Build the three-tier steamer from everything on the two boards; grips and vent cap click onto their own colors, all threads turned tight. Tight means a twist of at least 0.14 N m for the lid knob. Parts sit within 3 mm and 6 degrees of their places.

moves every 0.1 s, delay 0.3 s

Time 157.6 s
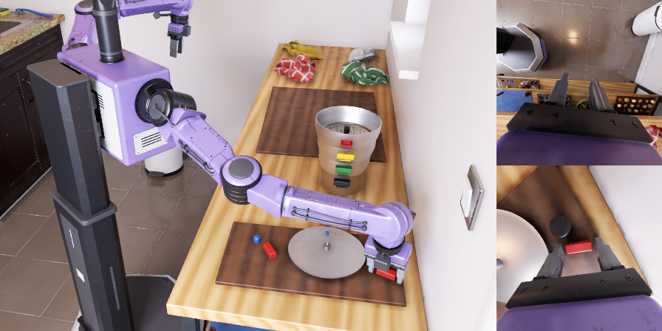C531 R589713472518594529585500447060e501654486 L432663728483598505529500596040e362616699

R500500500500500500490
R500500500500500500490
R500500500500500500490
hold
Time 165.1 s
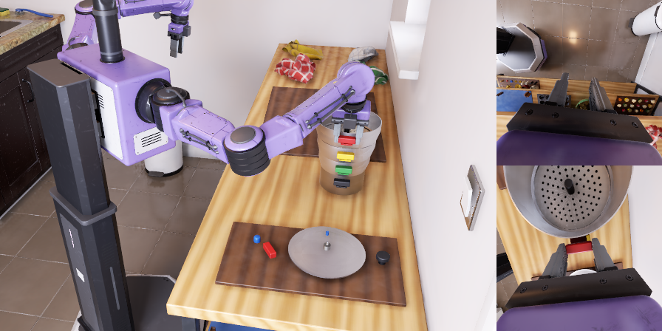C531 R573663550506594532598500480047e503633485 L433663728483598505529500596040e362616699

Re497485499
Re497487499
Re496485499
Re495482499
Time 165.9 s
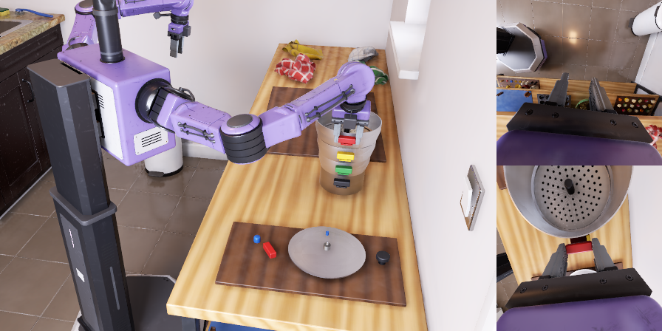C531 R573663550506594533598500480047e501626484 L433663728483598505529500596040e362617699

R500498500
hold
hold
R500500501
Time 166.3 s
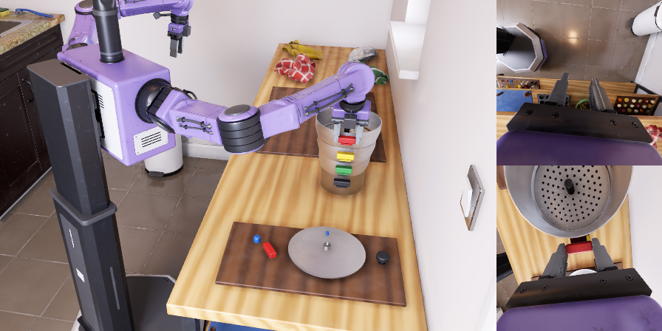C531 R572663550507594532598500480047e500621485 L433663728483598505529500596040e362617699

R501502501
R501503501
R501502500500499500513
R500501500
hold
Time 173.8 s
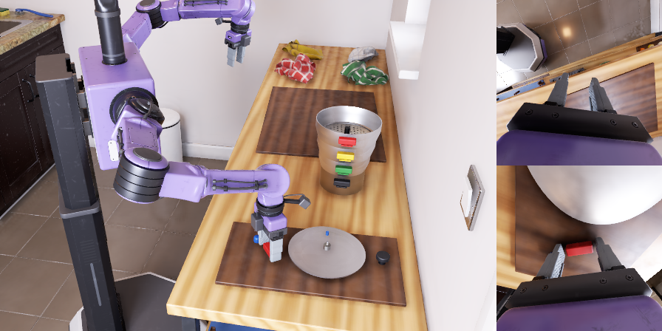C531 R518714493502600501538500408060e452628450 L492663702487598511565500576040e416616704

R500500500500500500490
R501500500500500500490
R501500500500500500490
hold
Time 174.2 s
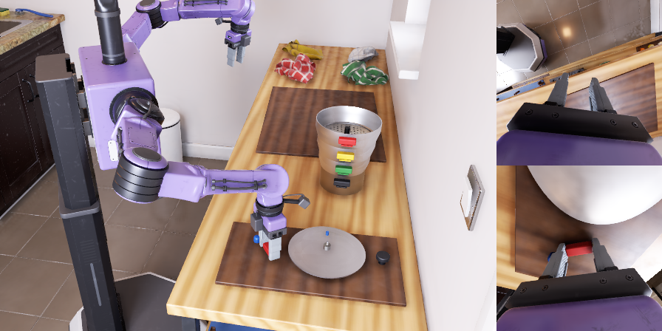C531 R518714493502600501538500408047e452628450 L492663702487598511565500576040e416616704

R500500500
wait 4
R500492500
R500483500
R501467501
R502453502
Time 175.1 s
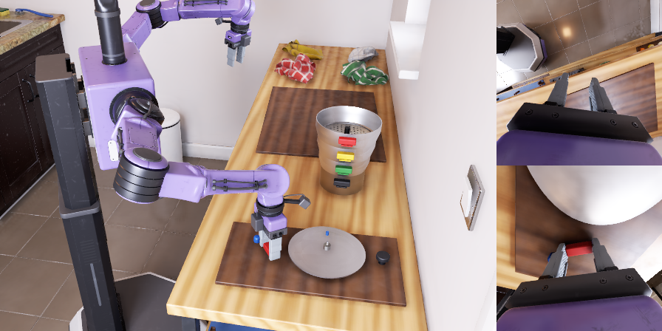C531 R518714493502600501538500408047e452628450 L492663702487598511565500576040e416616704

R505442504e492494499
R508436506e499493501
R513435508
R518436511
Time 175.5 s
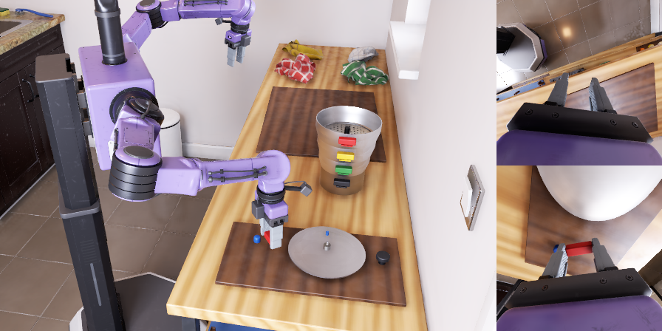C531 R519700494503600501538500408047e449626449 L492663702487598511565500576040e416616704

R523438515
R528440518
R532444521
R537448524e559523523 Le500500499
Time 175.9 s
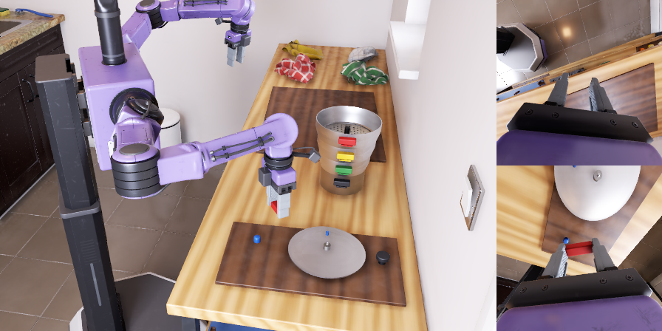C531 R525678497502600501538500408047e454627450 L492663702487598511565500576040e416616704

R541453527e562516532
R546455530e562500537 Le500500500
R550459534e558486543
R551465535e549476544
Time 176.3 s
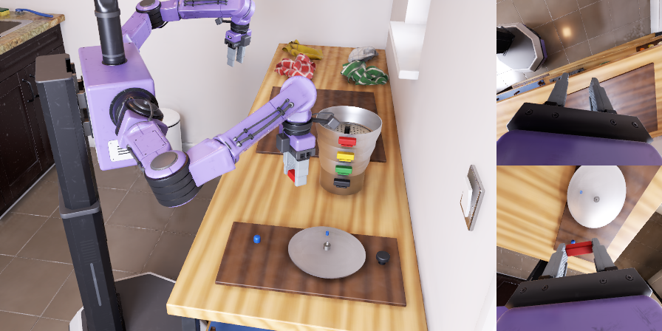C531 R536660504502600501538501408047e472634456 L492663702487598512565500576040e416616704

R553472535e542473546
R554477534
R554484533
R551490532
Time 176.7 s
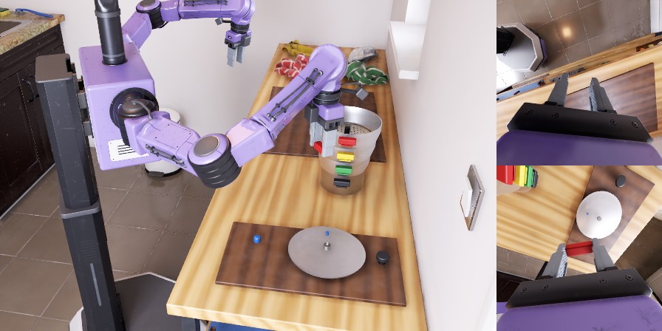C531 R551648514501600501538501408047e487630467 L492663702487598512565500576040e416616704

R542495527
R530499520
R517500511
R508501504
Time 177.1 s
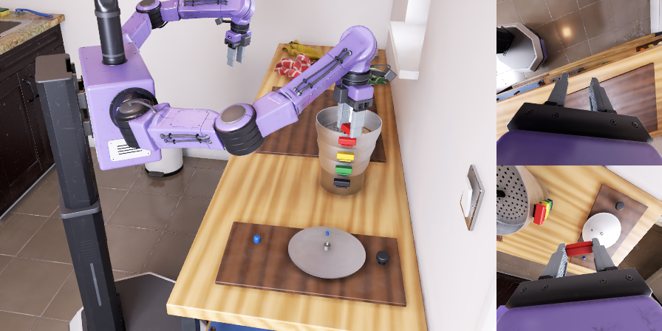C531 R571642526501600501538500408047e502620490 L492663702487598512565500576040e416616704

hold
hold
hold
hold
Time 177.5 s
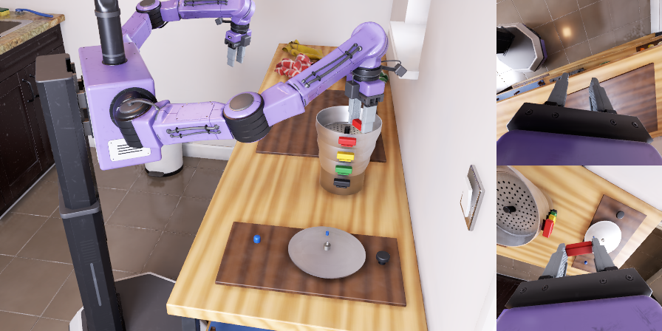C531 R575642529502600501538500408047e504619495 L492663702487598511565500576040e416616704

B500500504
B500500515
B500500532
R499500503 L498500502 B500500548
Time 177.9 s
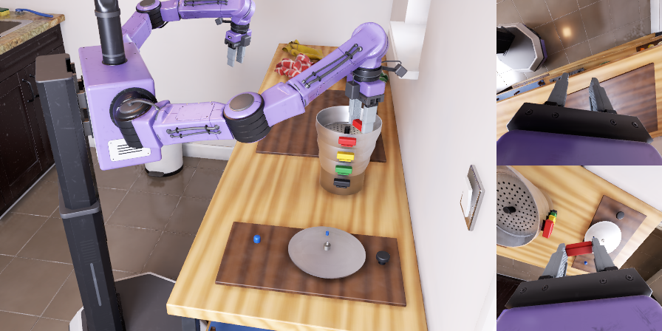C531 R575642529502600501538500408047e504619495 L492663702487598511565500576040e416616704

B500500560
R499499504 B500500568
L498500501 B500500571
R500499500 B500500569
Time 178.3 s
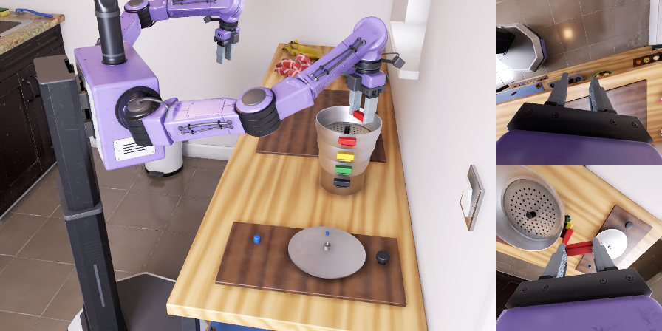C531 R579643552502600501550500413047e513619509 L474663713485598510554500584040e398616705

B500500562
B500500552
L501500499 B500500539
R501500498 B500500524
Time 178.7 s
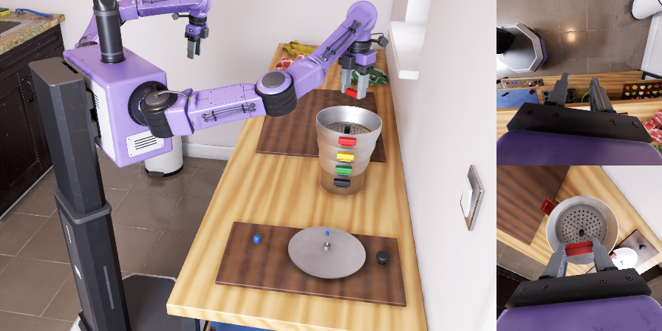C531 R580642585502600501565500424047e521619528 L447663724484598507538500592040e377616703

R501500497 L502499498
R502501496 L503499498
R501501497
hold
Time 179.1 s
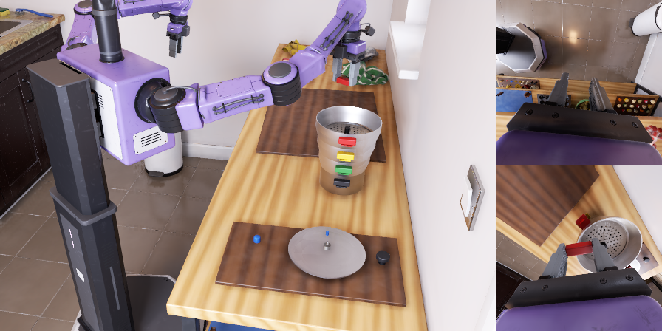C531 R578642604502600501572500431047e526619544 L431663728484599505529500596040e361616699

hold
R499499501
hold
hold
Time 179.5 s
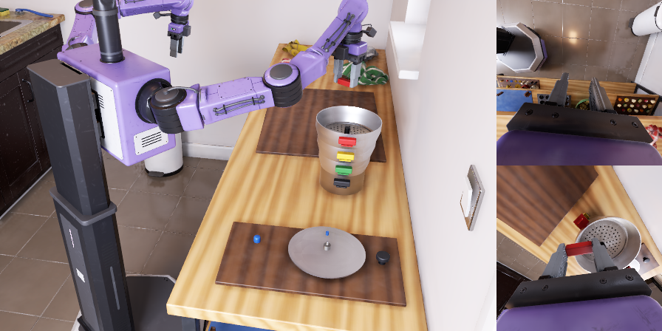C531 R578642602502600502572500431047e526619543 L433663727483598505529500596040e362616699

hold
hold
hold
R501503501500497500500
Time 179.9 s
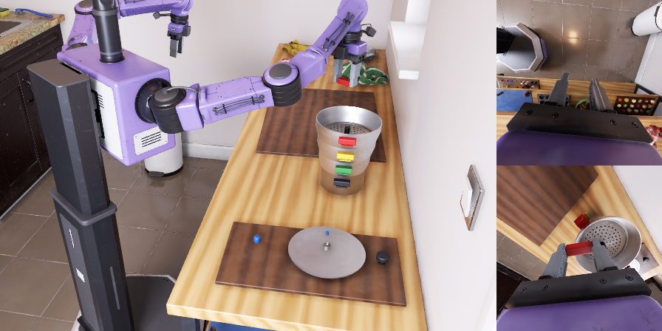C531 R578642602502600502572500431047e526619543 L432663727483598505529500596040e362616699

R504508502500493500500
R507516504500481500500
R510523507500470500500
R512529508500463500500
R512529508500463500500
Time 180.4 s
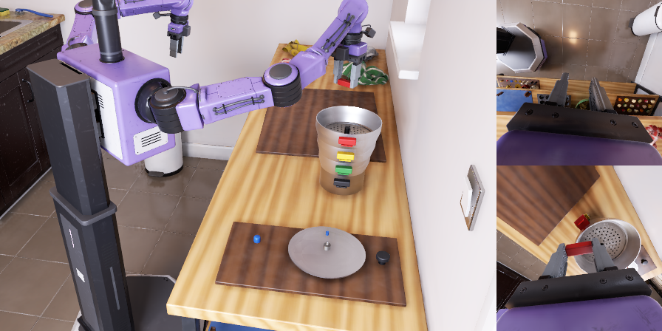C531 R579644603502600502576500434047e526620544 L432663727483598505529500596040e362616699

R509522506500472500500
R506514504501483500500
R503506502
R501503501
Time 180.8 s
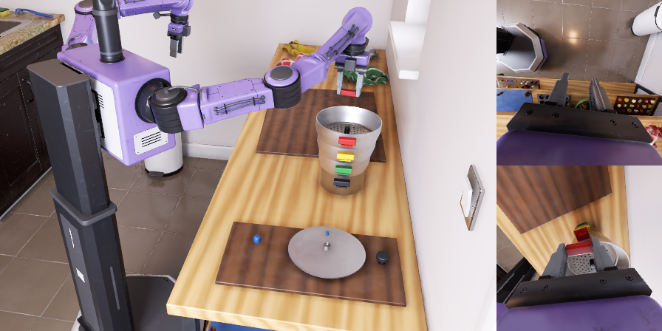C531 R583654606500600502597500474047e526623547 L432663728483598505529500596040e362616699

R500501501500499500500
R500500500
hold
hold
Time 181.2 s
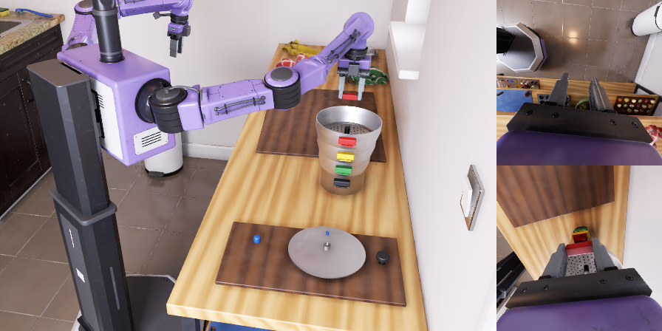C531 R584656606500600502598500480047e527624548 L432663727483598505529500596040e362616699

hold
R501507499
R502514499499501500500
R502519499
R501518500
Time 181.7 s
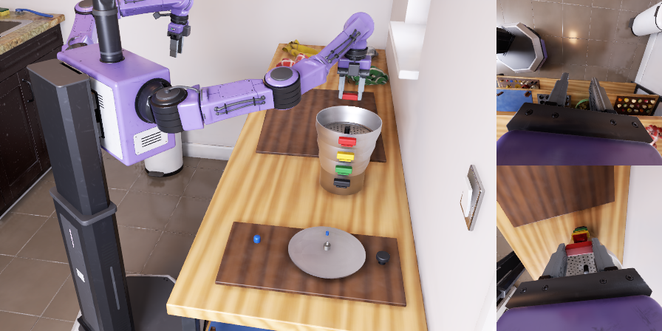C531 R584656606500600502598500481047e526624548 L432663728483598505529500596040e362616699

R500515500
R500510499
R500506499
hold
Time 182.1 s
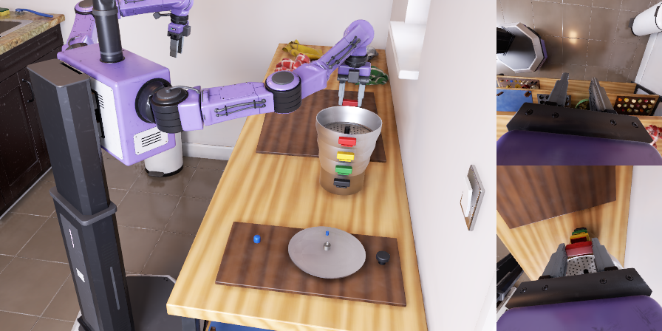C531 R584662606500600501598500480047e527627547 L432663728483598505529500596040e362616699

hold
hold
R499505499
R499510498
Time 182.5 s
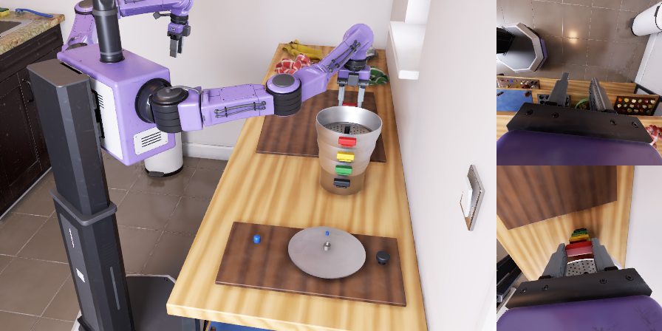C531 R584664606500600501598500480047e527628547 L432663728483598505529500596040e362616699

R499513497
R500516497
R500516497
hold
R501510499
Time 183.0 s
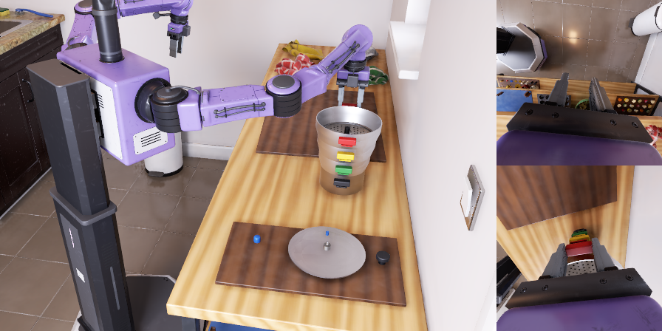C531 R584665606501600502598499480047e527629546 L432663728484598505529500596040e362616699

R501504500
R502499501
R502495501
hold
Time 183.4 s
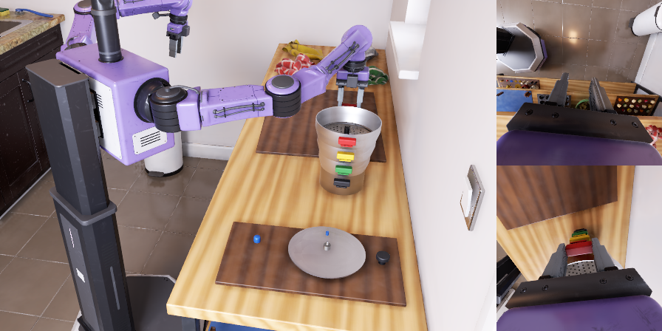C531 R584665606501600502598499480047e527629546 L432663728484599505529500596040e362616699

R500494500
hold
hold
hold
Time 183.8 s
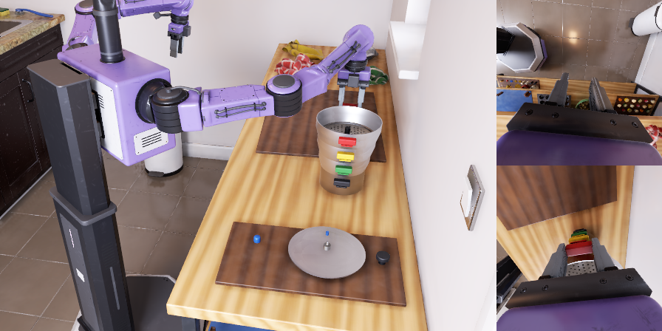C531 R585664606500600502598500479047e527628546 L433663728483598505529500596040e362616699

hold
R498501500
R498503500499499500500
R498504500
R499503500500499500513
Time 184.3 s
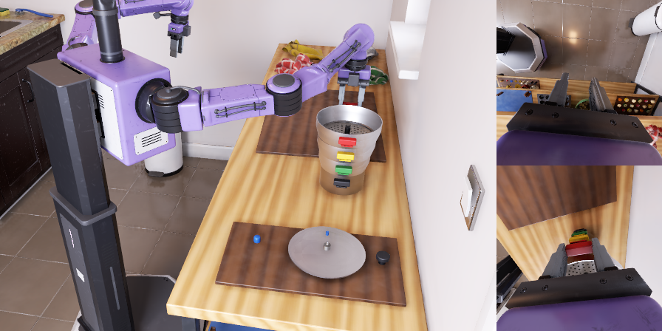C531 R585664606500600502598500480047e527628546 L433663728483598505529500596040e362616699

hold
hold
hold
R500499500
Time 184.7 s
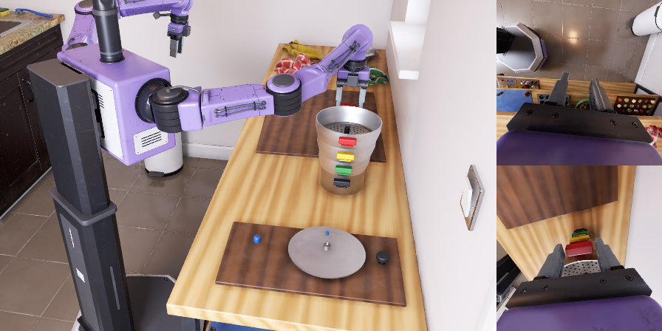C531 R584665606500600501598500481060e527628547 L432663728483598505529500596040e362616699

R499492500
R499484499
R498477498500501500500
R496473494499502500500
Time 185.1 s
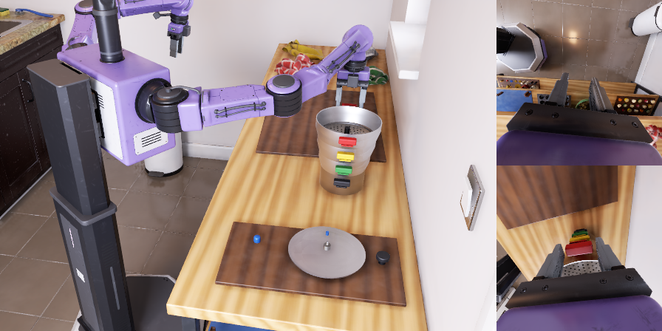C531 R584665606500600502598500481060e527628546 L432663728483598505529500596040e362616699

R488472483499504500500e501491483
R479474470498506500472
R471480456498509500500
R465487447498511501500
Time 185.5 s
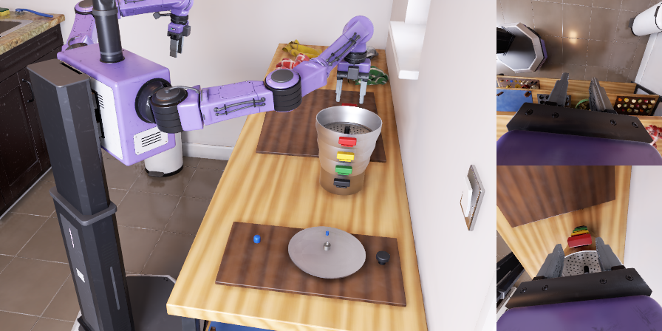C531 R583657605500600501598500479060e527625546 L432663728483598505529500596040e362616699

R461495443498513502500
R460501442497514502500
R460506443497515502500
R460509443496516502500
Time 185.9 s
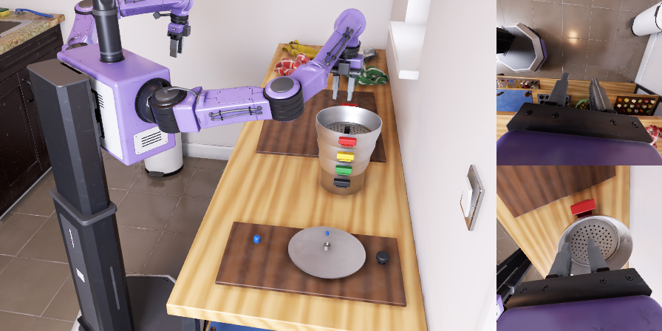C531 R572650588501600499595499467032e526624525 L432663727483598505529500596040e362616699

R460512443496517503500
R460515443496518503500
R460518444497519504500
R461520445497519504500
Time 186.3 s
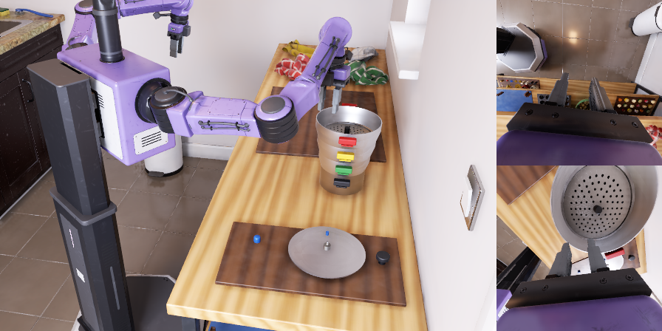C531 R560652572499600496588499453032e521627509 L432663728483598505529500596040e362616699

R461522446497519504500
R462524447496518503500e455517457
R462527448497518503500e449512459
R463529448497518504500e444507462
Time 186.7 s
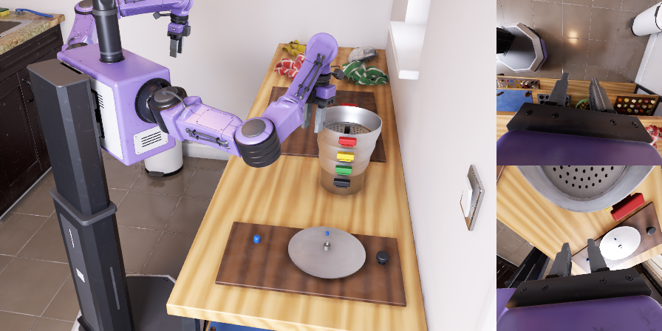C531 R547658553495600494576500435032e510633492 L432663727483598505529500596040e362616699

R464532449497518504500e440508466
R465534450497518504500
R466537453497517503500
R467540456498515503500
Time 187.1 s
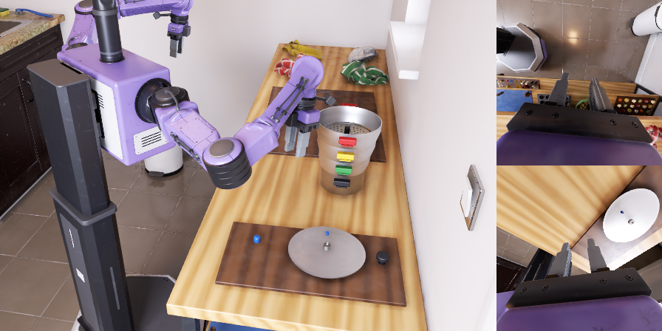C531 R532669533489599492558500419032e488639475 L432663727483598505529500596040e362616699

R469544459498514503500
R472548462499513503500
R476550467499511503500
R480549473499509502500
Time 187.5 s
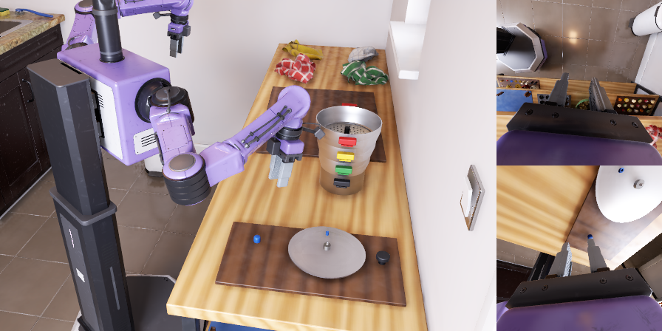C531 R522680519485599492544500410032e471643469 L432663727483598505529500596040e362616699

R486541481499507501500
R491531488
R495518494
R498508497500501500500
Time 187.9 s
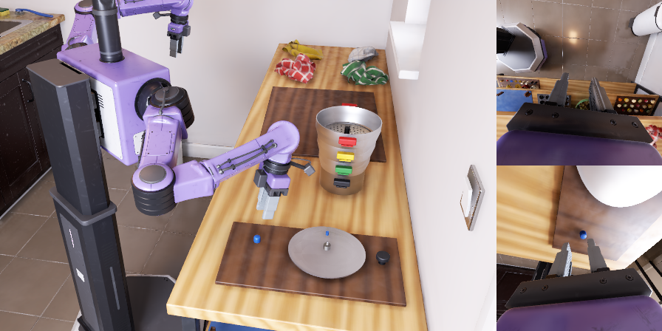C531 R514697508481598494532500405032e454649468 L432663727483598505529500596040e362616699

hold
hold
hold
R498508499
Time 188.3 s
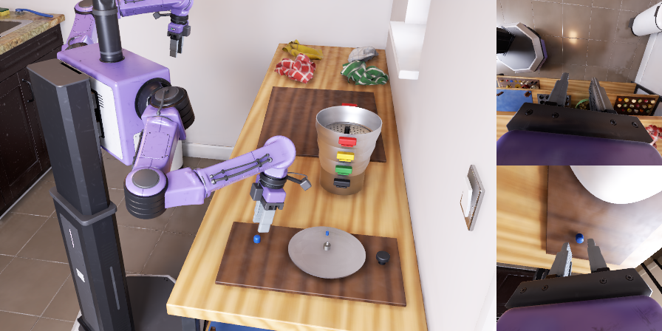C531 R512704505481598494529500404032e449652469 L432663728483598505529500596040e362616699

R496515499500500501500
R495521498
R495521499e497499500
R497518499e498496499
R497513499e499494499
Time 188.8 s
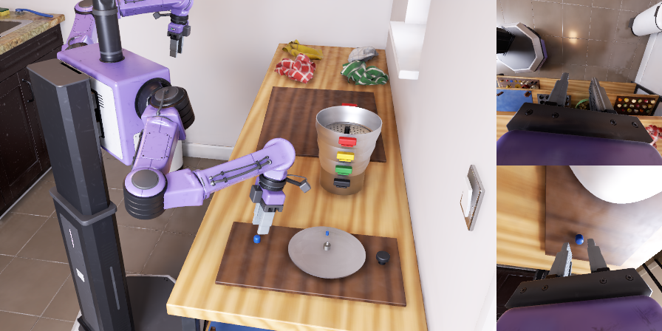C531 R512706505480598494529500404032e448652469 L432663728483598505529500596040e362616699

Re499496499
R499503500
hold
R500500500500500500468
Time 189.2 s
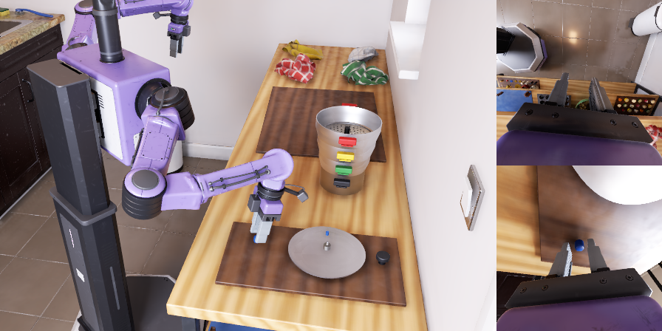C531 R510712505479598494529500404032e448652469 L432663728483598505529500596040e362616699

hold
hold
hold
hold
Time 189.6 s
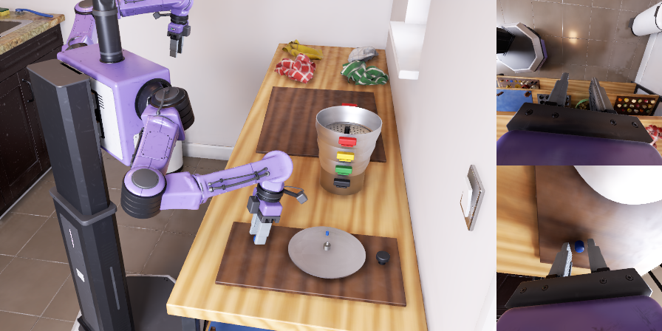C531 R510713505480598494529500404021e447651469 L432663728483598505529500596040e362616699

hold
R500493500
R501487500
R502485500
R506487501500499500500
R521485501
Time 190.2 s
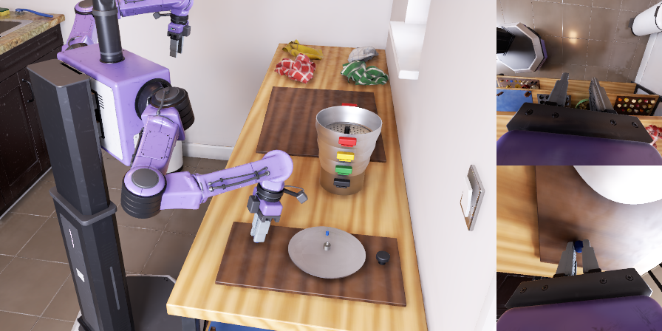C531 R510711505480598494529500404016e447651469 L432663727483598505529500596040e362616699

R539482502500498500500
R555482503500498500500
R564484504500497500500
R568487503500496500500
